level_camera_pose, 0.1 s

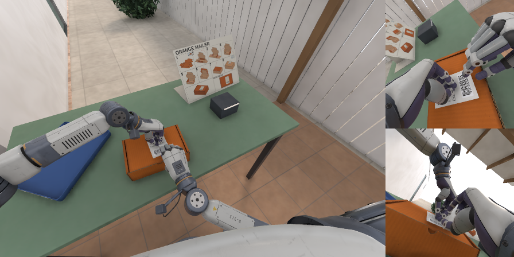R -117 515 316, -48 49 73, -19 -87 46, 12, tips 16 27 124, 15 66 125, 7 44 74, -10 40 65, -22 39 59. L -148 542 375, 3 99 -13, -80 -5 -60, 0, tips 13 -40 121, 22 -46 124, 3 -46 122, -12 -48 119, -27 -53 109. Base. Head -13 50. Camera 1411, 0 77 64, 100 0 0
R471629329452549573481413546012t500500500i500500500m500500500r500500500l500500500 L463636344503599487420495440000t500500500i500500500m500500500r500500500l500500500 B500500500 E500500

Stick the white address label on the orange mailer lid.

R471628329452549573481414547013l500500499 L462639343503599485420493440000t499504501i500496502m500495504r499497502
